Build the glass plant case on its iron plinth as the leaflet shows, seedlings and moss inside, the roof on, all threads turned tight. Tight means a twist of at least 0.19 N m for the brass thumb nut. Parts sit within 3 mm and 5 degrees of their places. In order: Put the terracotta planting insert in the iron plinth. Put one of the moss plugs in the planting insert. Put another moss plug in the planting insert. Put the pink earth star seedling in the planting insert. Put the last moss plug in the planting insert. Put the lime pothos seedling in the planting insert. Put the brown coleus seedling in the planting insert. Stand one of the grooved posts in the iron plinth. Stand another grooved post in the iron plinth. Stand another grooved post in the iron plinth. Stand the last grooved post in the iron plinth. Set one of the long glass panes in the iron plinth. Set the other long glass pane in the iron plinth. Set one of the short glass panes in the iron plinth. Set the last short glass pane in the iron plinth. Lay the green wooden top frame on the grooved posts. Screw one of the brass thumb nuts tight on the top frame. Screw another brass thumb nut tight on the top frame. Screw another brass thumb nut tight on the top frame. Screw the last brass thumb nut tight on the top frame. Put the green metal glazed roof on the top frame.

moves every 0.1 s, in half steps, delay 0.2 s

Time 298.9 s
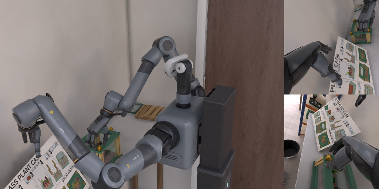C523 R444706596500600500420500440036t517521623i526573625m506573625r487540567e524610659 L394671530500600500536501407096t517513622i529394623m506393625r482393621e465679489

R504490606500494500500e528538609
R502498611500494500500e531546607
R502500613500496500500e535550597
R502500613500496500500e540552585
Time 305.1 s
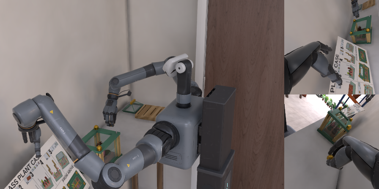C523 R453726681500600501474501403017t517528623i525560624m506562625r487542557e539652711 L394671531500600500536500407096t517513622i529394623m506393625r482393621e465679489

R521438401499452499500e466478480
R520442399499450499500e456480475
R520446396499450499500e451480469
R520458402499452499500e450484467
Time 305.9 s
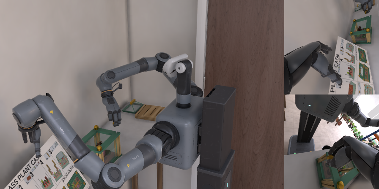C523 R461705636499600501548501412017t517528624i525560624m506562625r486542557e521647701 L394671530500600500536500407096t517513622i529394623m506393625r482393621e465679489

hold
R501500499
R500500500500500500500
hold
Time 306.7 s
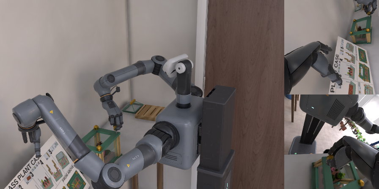C523 R462706633499600500552500414017t517528624i525560624m506562625r486542557e519649700 L393671531500600500536500407096t517513622i529394623m506393625r482393621e465679489

R501510501
R501508501
R501508499
R501510499
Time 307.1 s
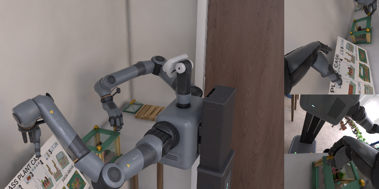C523 R462708634498600500552501414017t517528624i525560624m506562625r486542557e519649700 L394671531500600500536500407096t517513622i529394623m506393625r482393621e465679489

R500508500
R500508500
hold
hold
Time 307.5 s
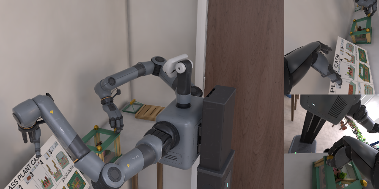C523 R462711634498600500552501414017t517528624i525560624m506562625r486542557e519650700 L394671531500600500536500407096t517513622i529394623m506393625r482393621e465679489

hold
R497500500500544500500t500512497m500494497e532484515
R494500500499586499500m500493497
R496498501500600500500e575462524
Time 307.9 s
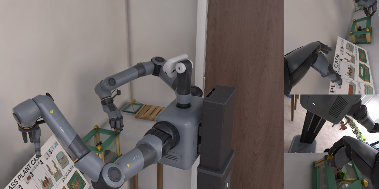C523 R462711634499600500540501408017t517528624i525561624m506562624r486542557e521649702 L393671531500600500536500407096t517513622i529394623m506393625r482393621e465679489

R496500501500602500500i500495498
R496500501499596501500e574444499
R497500503499592501500
R497500503500580503500
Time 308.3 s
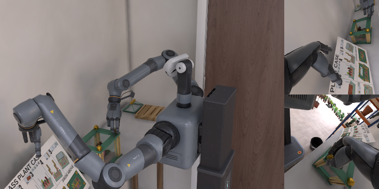C523 R461711633500600501468501405017t517529623i525561624m506562624r486542557e537639705 L394671530500600500536500407096t517513622i529394623m506393625r482393621e465679489

R497500503500564503500e532432461
R498500504500554500500
R498500504500550500500e517434444
R498500504501534501500
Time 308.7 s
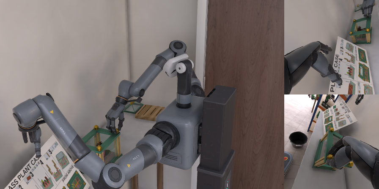C523 R461710633500600501422500437017t517529623i525561624m506562625r486542557e545625697 L394671530500600500536500407096t517513622i529394623m506393625r482393621e465679489

hold
R500500506500502500500
hold
hold
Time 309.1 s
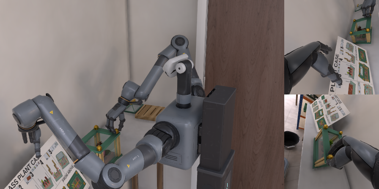C523 R461710633499600501416500445017t517529623i525561624m506563625r486542557e546619692 L394671530500600500536500407096t517513622i529394623m506393625r482393621e465679489

R500498506t500509497i500496499m500493497
R500498506500498500500t500503499i500498500m500497499
R496498504500486500500t500499500i500501500m500501500
R493498501500474500500t500499500m500501500
R492500497500468500500t500499500i500502500m500502500
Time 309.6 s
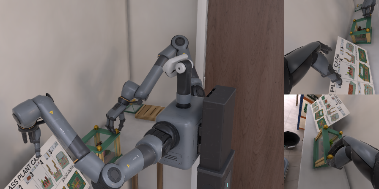C523 R461710633499600501417500444018t517528623i525562625m506563625r486542557e546620693 L394671530500600500536500407096t517513622i529394623m506393625r482393621e465679489

R491502492500466500500t500499500i500502500m500503500
R489500488500464500500t500497500i501506500m500506500r500500501
R492500485500464500500t499495500i501509500m500508500r500499505e471536518
R501500480500464500500t498497499r500498506e474530513
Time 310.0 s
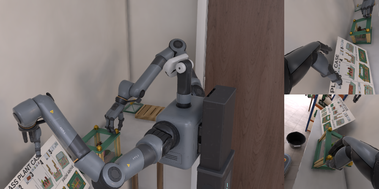C523 R460710632499600500433500426027t518522624i525564625m506565625r486542557e541629699 L394671531500600500536500407096t517513622i529394623m506393625r482393621e465679489

R510500478500464500500r500498507e477528513
R511500477500464500500t498504499r500499505e475528511 L500500497
R508500476500464500500t500507499r500500504e470526505
R503500476499464499500t500510499e467526502 L500500500
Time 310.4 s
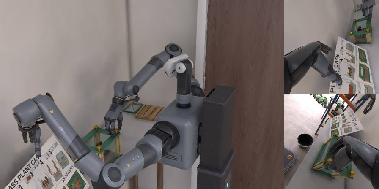C523 R461710628499600501454500411044t516512624i526572625m506573625r487540563e536635702 L394671531500600500536500407096t517513622i529394623m506393625r482393621e465679489

R496500477499464499500t500512499
R487500482500464500500t498514499
R482500489499464501500t496514499
R480500499499464501500t493510499
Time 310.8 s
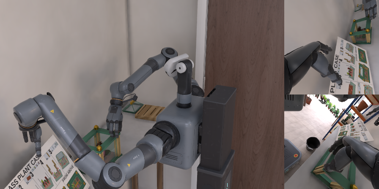C523 R462711624500600500479500402042t521515623i526573625m506573625r487540566e529640702 L394671531500600500536500407096t517513622i529394623m506393625r482393621e465679489

R481500509500462500500t492503500e465526494
R491502514500462500500t495498500e473520494
R499500517500464500500t497496501
R506500519500466500500t499494501
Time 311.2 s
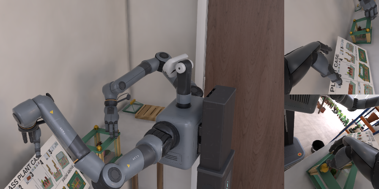C523 R459711624499600500506500400029t515528622i526573625m506573625r487540566e522646701 L393671530500600500537500407096t517513622i529394623m506393625r482393621e465679489

R511500522499466499500t501493501 L501500501
R517502522501466499500t502491501
R524502521501466499500t505490501e494506500
R532502517501466499500t507492501e497502500 L503496503
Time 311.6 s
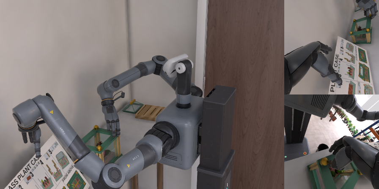C523 R460711628499600499532500405031t510526622i526573625m506573625r487540566e519650701 L393671530500600500537500407096t517513622i529394623m506393625r482393621e465679489

R533500510500466500500t509498501e496504498
R531500499499466499500t507502501e490506495 L504498499
R526500493501466499500t505504500e486504491
R518500490501466499500t502506500e481504488
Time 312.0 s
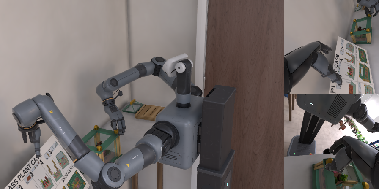C523 R467711631499600499558500418043t518513624i526573625m506573625r487540566e519651701 L394671531500600500536500407096t517513622i529394623m506393625r482393621e465679489

R514500485501466499500t500507500e477502483 L499500499
R507500483500466500500t497507500 L500500497
R501500483500464500500t496507499
R493500483500464500500
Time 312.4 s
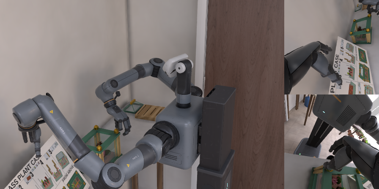C523 R470711630500600500574500433040t524516624i526573625m506573625r487540566e514652698 L394671531500600500536500407096t517513622i529394623m506393625r482393621e465679489

R485500484500464500500
R481500493500464500500t491497500e471500470
R480502504500466500500t489492501
R481502514500466500500t491489501
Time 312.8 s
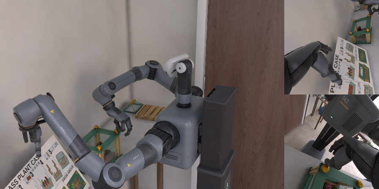C523 R469711627500600500589500455028t522529622i526573625m506573625r487540566e508653692 L394671530500600500536500407096t517513622i529394623m506393625r482393621e465679489

R483502523500466500500t494487502 L500498506
R490502528501466501500t499488502
R496502528501466501500t502492501 L500500503
R504500529500466500500t504496500e500498500 L500500503
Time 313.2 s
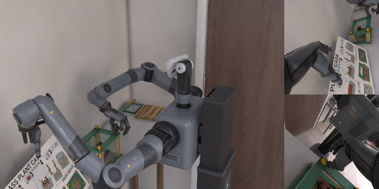C523 R465711631500600499599500483039t510517623i526573625m506573625r487540566e504655689 L394671530500600500537500407096t517513622i529394623m506393625r482393621e465679489

R508500527500466500500t505500500e505492503
R511500522501466501500t505503500e506484500 L501498499
R516500518503466500500t505507500e507474496
R519500512501466499500t503509500e507468493
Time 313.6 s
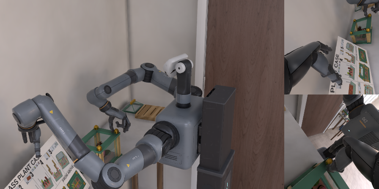C523 R466711636500600499600500506046t514511624i526573625m506573625r487540566e505654689 L393671531500600500536500407096t517513622i529394623m506393625r482393621e465679489

R521500505500466500500t502511500e508466491
R519500497500466500500t499513499e505466485
R518500490500464500500t497513499e501468480
R512498484499464499500t494510499e495482483
